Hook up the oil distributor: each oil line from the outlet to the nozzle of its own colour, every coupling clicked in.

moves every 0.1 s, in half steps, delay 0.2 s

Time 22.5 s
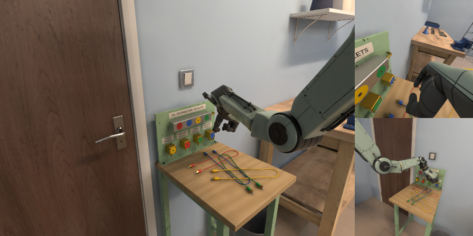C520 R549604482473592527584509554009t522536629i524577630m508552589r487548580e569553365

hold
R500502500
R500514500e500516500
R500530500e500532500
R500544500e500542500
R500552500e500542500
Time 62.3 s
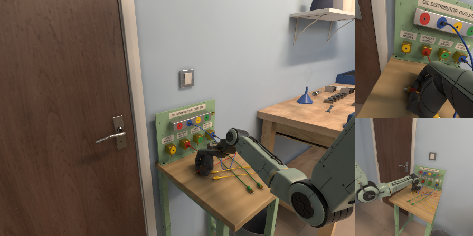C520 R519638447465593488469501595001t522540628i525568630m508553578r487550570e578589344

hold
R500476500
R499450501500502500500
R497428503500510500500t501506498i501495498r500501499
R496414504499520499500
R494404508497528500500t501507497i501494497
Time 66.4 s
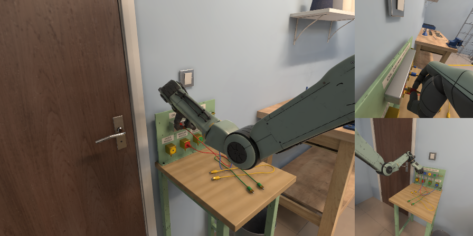C520 R503593470476592531587507548001t522541629i525567631m508554576r487552567e543566369

R491498508t503516491i502485492
Ri500485491
R494496503
hold
hold
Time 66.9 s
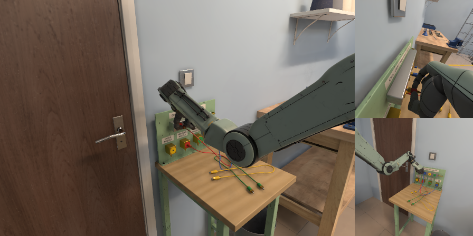C520 R502593471476592531587507548000t520542628i525567631m508554576r487552567e542565370

hold
Rt507523486i505479486r500500501
R500498503t507526483i506476483
R498498504t507528483i506475483
hold
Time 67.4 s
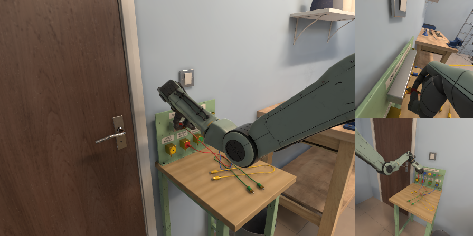C520 R502593471476592531587507548000t521542628i525567631m508554576r487552567e542564370

R496498507
R493498510
R487496512
R483496517
R478494521
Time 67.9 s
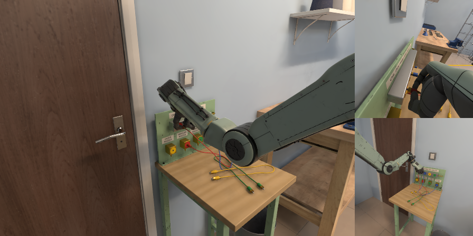C520 R502593471476592531587507548000t520542629i524567631m508554576r487552568e542564370

R475494521t507526483i506473480
hold
R480494517
hold
hold
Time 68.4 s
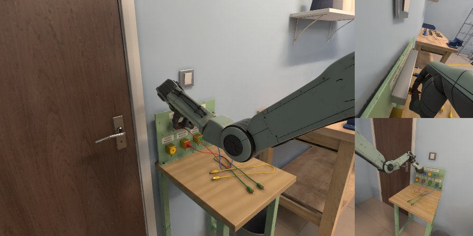C520 R501593472476592531588507548000t518544628i524568632m508554576r487552568e540562372

R487494510
R493496504
R497496503
R501498499
R501498499
R501498499
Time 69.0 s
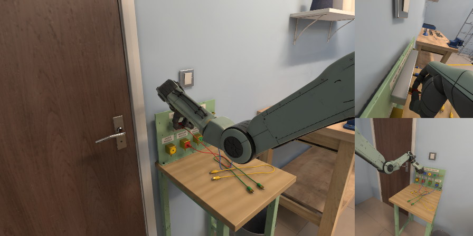C520 R501593472476592531587507548000t518543628i525568632m508554576r487552568e541563371

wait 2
Rt504514492i503485491
R500498500t499500500i500499500
Rt500499500i501500500
Ri500501500
Rt501500499i500501499
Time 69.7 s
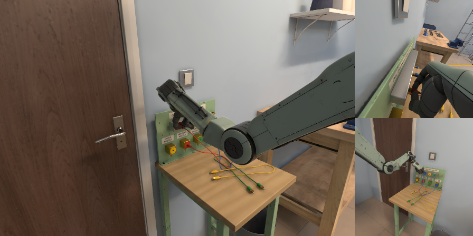C520 R501593472476592531587507548000t519542629i524567632m508554576r487552568e541563371

R501498499t501499499i500501499
R509484489500498500500t501495499i500505499m500500501
R520470478500494500500t502492500i499510499m500499506r500498505
R537478470499480499500t502491500i498510499m500498509r500497508
R552496467499464496500t502495500m500498509r500497508
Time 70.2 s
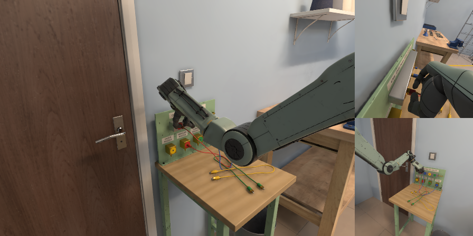C520 R502590471475592531587507550006t519538628i524572631m508554577r487552568e542564370

R563514467499452496500m499500507r500499506
R570526466499444496500t501501501r500500504
R573532463500438494500m500501503
R572532465502436496500
R570530466502438496500m500500501r500500501
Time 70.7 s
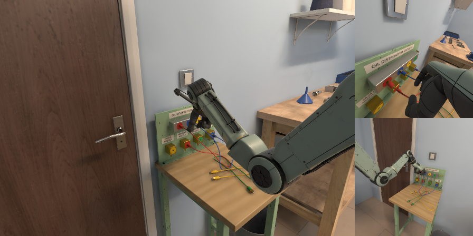C520 R518592461469593518560504580016t522532629i523581631m508552588r487549579e557578360

R569526465502440496500
R567522466502440496500
R567518466503440494500
R567516466503440494500
R566518465503440497500
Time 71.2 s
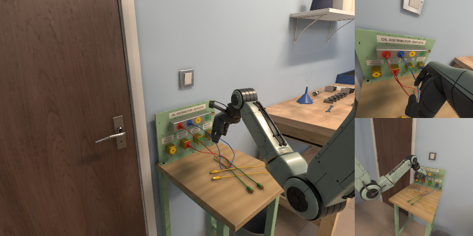C520 R537599450467594501505501600015t522533629i523581631m508553590r487549580e577588348

R564522466503440497500
R567530466503438497500
R569538465503436497500
R569544465504436499500
R567552463504436499500
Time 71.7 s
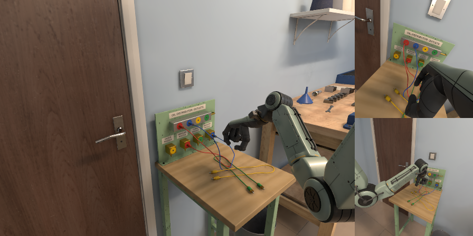C520 R555606440474596488450497586015t522533629i523581631m508553590r487549580e587589345

R569558462504436499500
R564560463501440499500
R554562467493448498500
R539558471486462500500
R519546479480480500500
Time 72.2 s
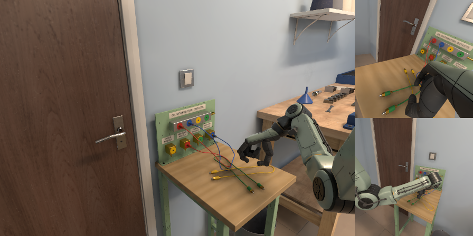C520 R574621429484597480411494544015t522533629i523581631m508553590r487549580e595588349

R505530487480492497500
R499514496489498497500
hold
hold
hold
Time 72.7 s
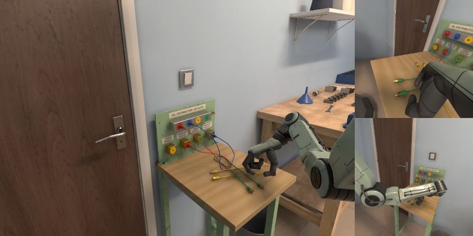C520 R578630425488593465405499532015t522533629i523581631m508553590r487549580e597585356

hold
R495510486499502499500
R491520473499504499500
R489526469500504500500
R492528474500504500500
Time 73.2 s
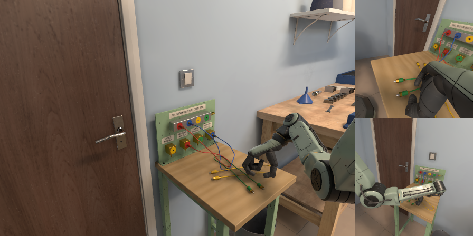C520 R577631423488593464406500533015t522533629i523581631m508553590r487549580e596585355

R495528486
R497522494
R499512499
hold
hold
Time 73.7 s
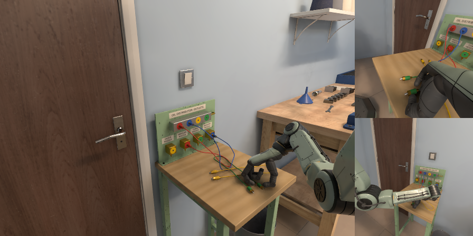C520 R575638418487593464406500535015t522533629i523581631m508553590r487549580e595588349

hold
R500502500
hold
Rt500500499
hold
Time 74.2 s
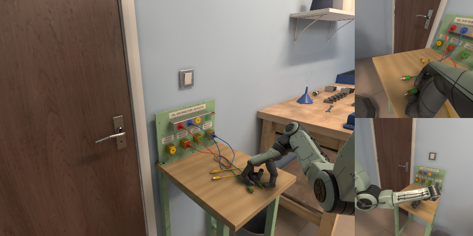C520 R575638418487593465406500535015t522533629i523581631m508553590r487549580e595588348

Rt500501500i500498500
R500500497t500504500i501495500
hold
Ri501495500
Rt500502500i500497500
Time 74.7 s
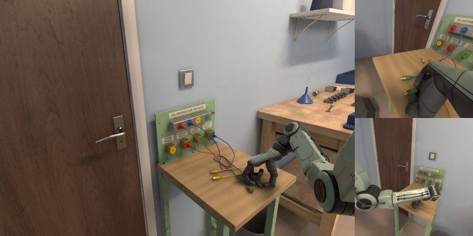C520 R575638418487593465406500535013t522534629i523579630m508553590r487549580e595588348

hold
Rt500502500
Rt500505498i501493497m500500498r500500498
Rt501512494i502486493m500500496r500500496
Rt502514493i503485492
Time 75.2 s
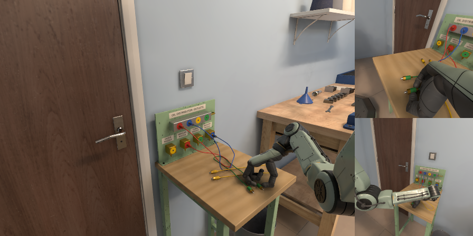C520 R575638418487593465406500535006t522538628i524574630m508552589r487549580e595588348

Rt501513493i502489495m500500496r500500496
Rt501511495i502491497m500500496r500500497
Rm500500496r500500497
Rt500509496i501491497m500500496r500501497
Rm500500496r500501497
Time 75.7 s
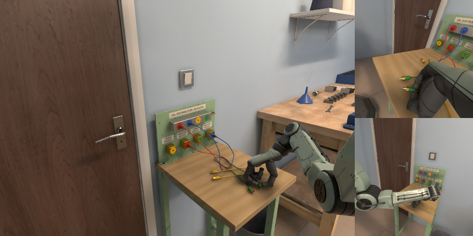C520 R575638418487593465406500535000t523541628i525568628m508553583r487549574e595588348

Ri501492496r500500497
Rt501506497i501496498m500500501r500499501
Rt500500499i499504500m500498505r500499506
Rt500495500i499509501m500499509r500500508
Rt500494501i499509502m500500507r500500507
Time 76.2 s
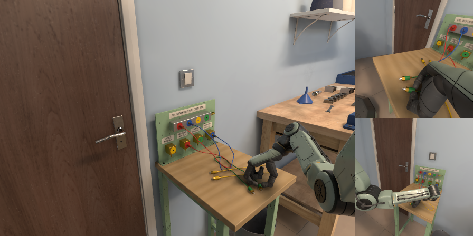C520 R575638418487593465406500535000t523541628i525568629m508553579r487549570e595588348

Rm500502504
Rt500498500i500502500m500501503
hold
hold
hold
R500488497
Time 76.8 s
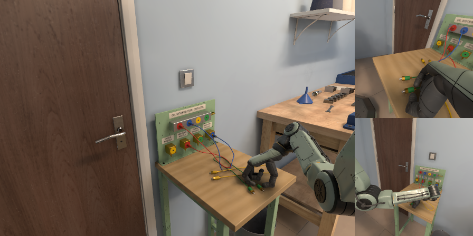C520 R575638418487593465406500535010t523536628i524578630m508552589r487548580e595588348

R499478493
R499484484
R498500477
R496514484
R499518496
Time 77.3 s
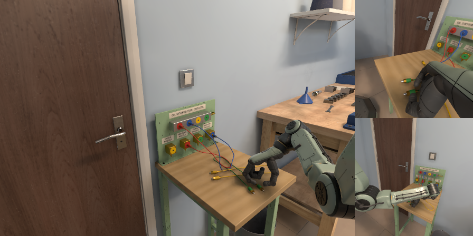C520 R575635415487593465406500535010t523535628i524578630m508552590r487548580e595589346

R500512500
hold
hold
R500500500
hold
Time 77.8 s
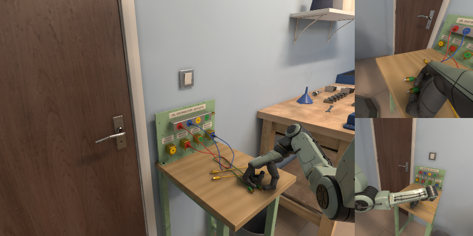C520 R575638414487593465406500535010t523535628i524578630m508552590r487548580e594589344

hold
R496500504t500503500i500497500
R491500508i500498499
R494500508t501511496i501490496m500500497r500500498
Rt500501501i500498501m500501500r500500501
Rt500502499i500497500m500500499r500500499
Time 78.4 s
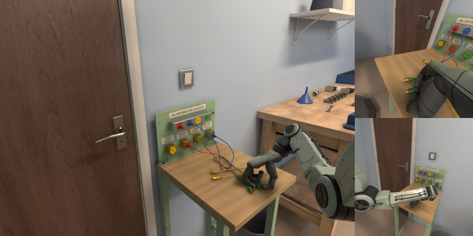C520 R574638415487593464406500535007t523538628i524575629m508552589r487548580e594589345

Rt501509496i502491496m500500497r500501497
Rt502516492i503484492r500500496
Rt501511495i502489495m500500496r500500496
Rt500508497i501492497m500500496r500500497
Rm500500496r500500497
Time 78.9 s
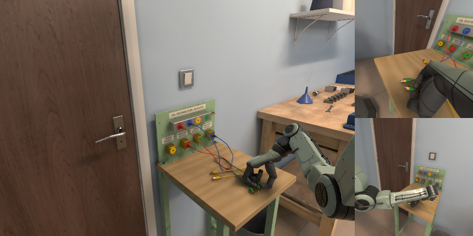C520 R574638416487593465406500535000t524543627i525570629m508552585r487549576e594589346

Rm500500496r500501497
Rm500500496r500501497
Rr500501497
Rm500501497r500501497
hold
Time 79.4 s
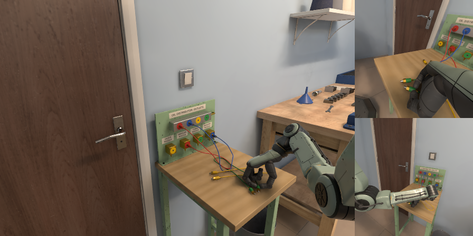C520 R574638416487593465406500535000t523543628i524570629m508553579r487550571e594589346

hold
R499478501503502500500m500501499r500501499
R497456508506508500500
R494450528507524499500
R488452548503542497500
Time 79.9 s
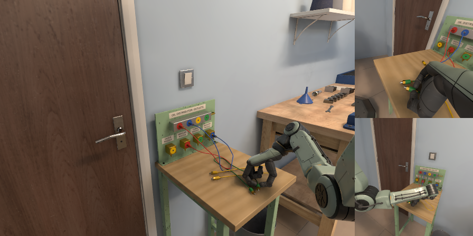C520 R573635416487593466407500536000t523543628i524570629m508554576r487551568e594589345

R483460563497552494500
R480470569494558494500
R479476570496562496500
R480480569496562496500
R480484566494562497500
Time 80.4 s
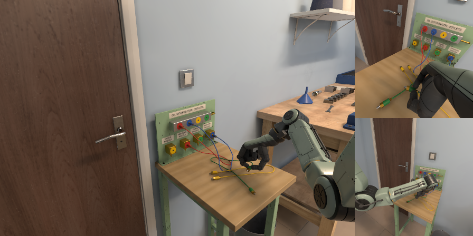C520 R569624432478594473431504573000t523543628i524570629m508554576r487552568e593589345

R479486565496562498500
R477490563496562498500
R477492563494562500500
R475494560494562500500
R473496559494562500500
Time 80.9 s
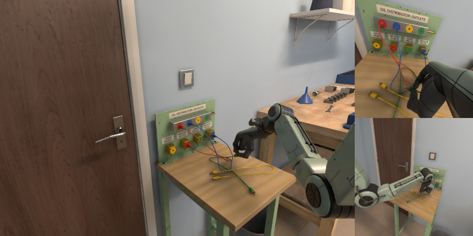C520 R563620448468593483477510597000t523543628i524570629m508554576r487552568e589589347

R469498557494562500500
R465500556494562500500
R461502554496560501500
R456504553496560501500
R449506551494560503500t500510496i502490496
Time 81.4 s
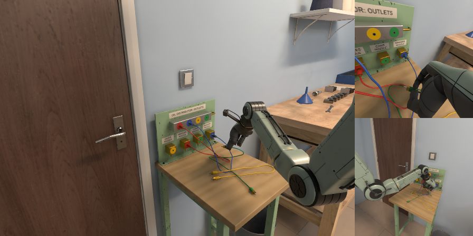C520 R554619467460592500539518590000t523543628i524570629m508554576r487552568e582586354

R444508551494558503500
R439510550496548501500
R438510545499536501500
R450508534500524500500
R464506523501514499500
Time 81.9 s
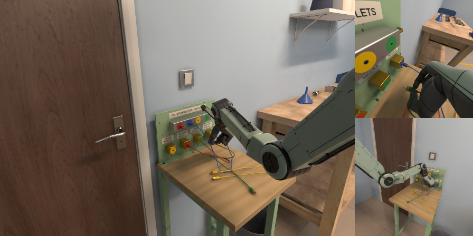C520 R539621482461591515577523559000t523543628i525569630m508554576r487552568e569576369

R480502511
hold
hold
hold
hold
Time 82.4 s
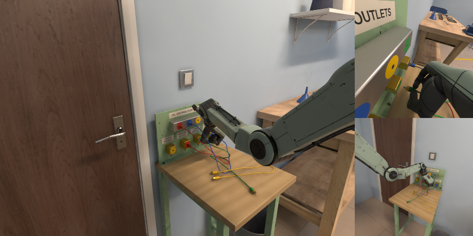C520 R533622486463591519583522552000t523543628i525569630m508554576r487552568e562569376

R497500503501502501500
R491500505501504501500
R490500507501502501500
R491500508
R494498508
R494498508
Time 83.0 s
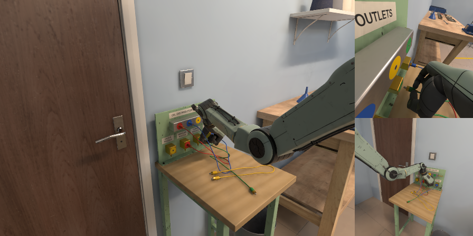C520 R531622487463591520583523551000t523543628i525569630m508554576r487552568e561568376

R496500507
R496498507
R493496507
R491498508
hold
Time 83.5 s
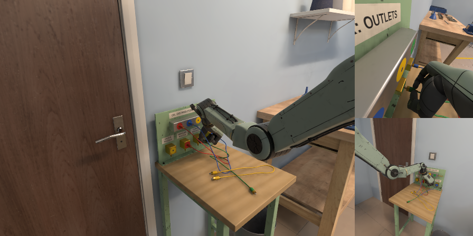C520 R530622489463591520583523551000t522543628i525570630m508554576r487552568e560566379

hold
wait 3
R496498504t504516492i503484490m500499501
R496496504t506524485i505476483
Rt506525485
R496498507t506526484i506475482m500500499
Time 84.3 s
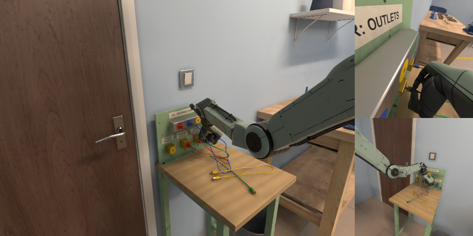C520 R529622489463590520583523551000t521544628i525570630m508554576r487552568e560565379

R494496508
R490494510
R486494514
R480492519
R475492521
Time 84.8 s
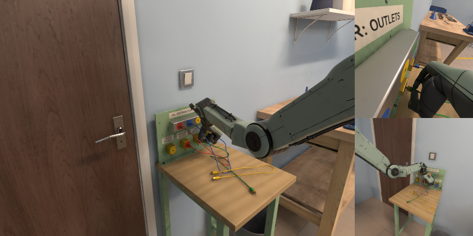C520 R529622489463591520583523550000t521545628i524570631m508554576r487552568e559565380

R474490522
hold
R480492517
R480492511
R481490509
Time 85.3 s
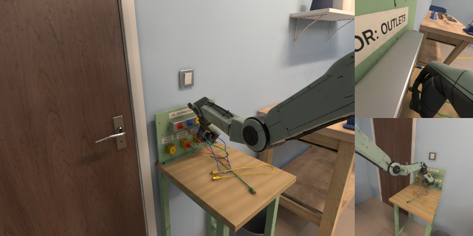C520 R527622492463591520584523550000t518546627i524570631m508554576r487552568e558562382

hold
R487492507
R493494504
R497494500
R500496497
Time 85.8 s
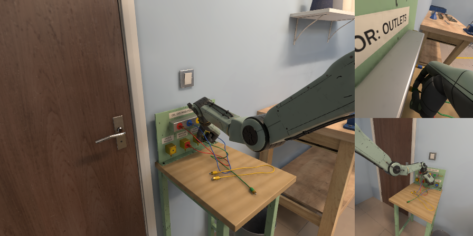C520 R527622492463591520584523550000t518546627i524571631m508554576r487552568e558562382

R500496497
R500496497
hold
R501496499
hold
hold
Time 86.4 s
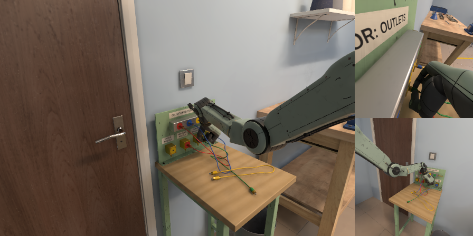C520 R527622491463591520583523551000t520545628i524570631m508554576r487552568e559563381

R500496500t503513493i503486492
Rt499500500i500499500
R497496500t500499500i500501500
hold
Rt501499500i500500499
R503498497t501498500i500500499
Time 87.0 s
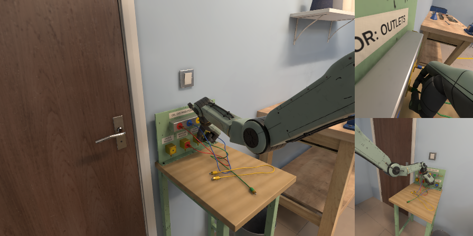C520 R527621491463590520583523551000t519544628i524572632m508554576r487552568e558563381

R512486486t500494500i499504499m500500501r500500501
R525474474500498500500t501492500i499507499m500499506r500498505
R539470463501490499500i499505499m500500507r500499506
R549474453500480497500t502496501i500502500m500500507r500499506
R556480443500470497500m500500507r500499506
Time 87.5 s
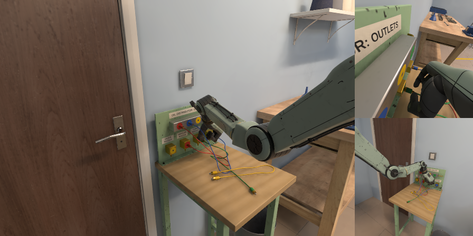C520 R531617488463590520582522552009t520538628i523578631m508553579r487550571e560567378

R559486438502460496500m500499506r500498505
R550494428503450494500r500499504
R534498420504442496500m500500502
R517502417506438497500
R502506418504438499500
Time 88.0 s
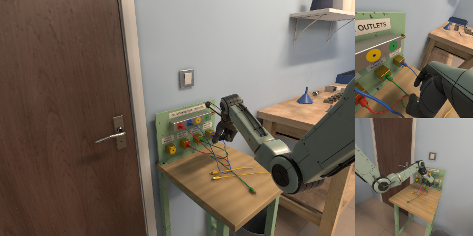C520 R545613470461592509559518578011t522535629i523578631m508552588r487548579e573581362

R492510422503438500500m500500501
R485514426504438502500
R482520435504440502500
R481528446504444502500
R481542468503448503500
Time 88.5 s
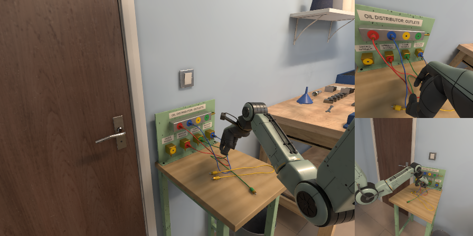C520 R544615448463592491507512599011t522535629i523578631m508552590r487549579e581590344

R479556490501454501500
R483552505501466501500
R487542512500478503500
R493524510501490501500
R498510504
